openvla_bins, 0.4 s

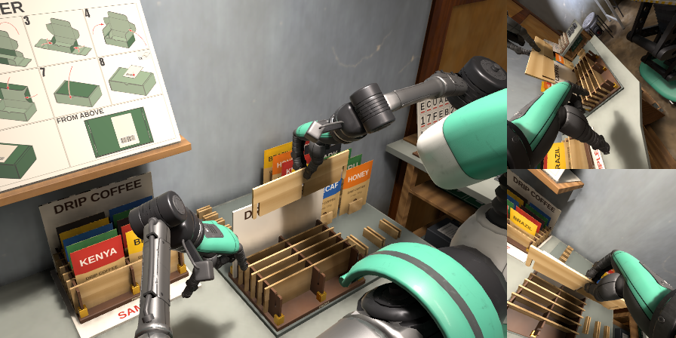R 102 4 926, -9 79 61, -56 -54 62, 0, tips 15 41 124, 23 54 126, 6 55 125, -10 43 56, -22 42 51. L -65 194 833, -12 77 63, -82 29 -50, 72, tips 15 13 123, 15 -105 124, 6 -44 75, -10 -40 66, -21 -39 59. Base. Camera 784, 2 -85 -52

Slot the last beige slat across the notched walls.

156 179 110 128 128 129 0 128 128 128 128 128 128 128 128 128 128 128 128 128 128 128 128 128 128 128 128 128 191 128 128 128 128 128 128 128 128 128 128 128 128 128 128 128 128 128 128
